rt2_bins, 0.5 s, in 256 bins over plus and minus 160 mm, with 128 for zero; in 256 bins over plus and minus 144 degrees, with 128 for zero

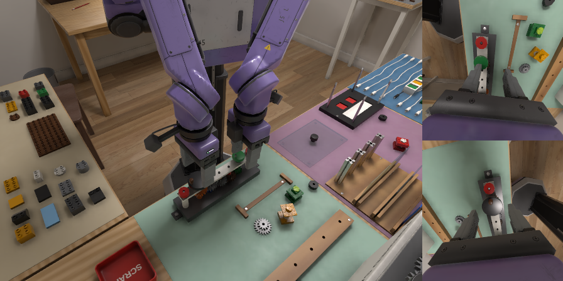R 463 -167 931, 0 0 -100, -94 -34 0, 66. L 450 -45 927, 0 0 -100, 98 22 0, 49. Base. Camera 829 -254 1404, -67 22 -71, 31 95 0

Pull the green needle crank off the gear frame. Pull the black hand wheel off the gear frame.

0 128 128 128 128 128 128 75 117 127 127 128 128 130 122 128 128 128
